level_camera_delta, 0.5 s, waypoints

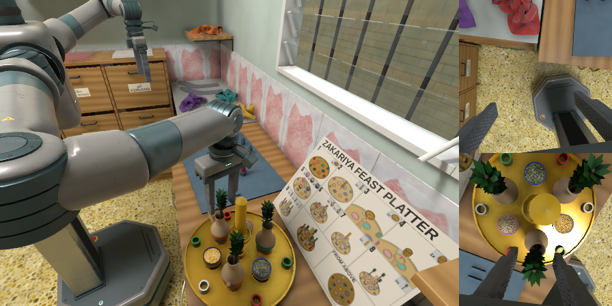R -23 475 435, -4 100 -2, -80 -4 -59, 59. L -400 308 1081, 0 100 0, 51 0 -86, 128. Base. Camera 633, 0 57 82, 100 0 0

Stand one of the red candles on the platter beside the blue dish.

R500475500500500500499 L500500500500500500500 B500500500
